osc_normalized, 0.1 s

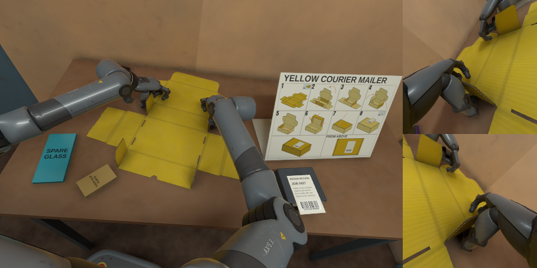R 701 -163 11, 12 9 -99, 78 61 15, 30, tips 17 15 108, 27 78 109, 6 44 75, -13 40 67. L 697 58 13, 13 -10 -99, -77 61 -16, 29, tips 17 -15 108, 27 -78 109, 6 -44 75, -13 -40 66. Base. Camera 128 -215 654, 60 8 -80, 27 -96 11

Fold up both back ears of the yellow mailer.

[-0.009, -0.007, -0.014, -0.047, 0.052, 0.005, 0.39, 0.000, 0.000, 0.000, 0.000, 0.000, 0.000, 0.000, 0.000, 0.000, 0.000, 0.000, 0.000, -0.041, -0.019, 0.055, 0.013, 0.019, -0.046, 0.39, 0.000, 0.000, 0.000, 0.000, 0.000, 0.000, 0.000, 0.000, 0.000, 0.000, 0.000, 0.000, 0.000, 0.000, 0.000]
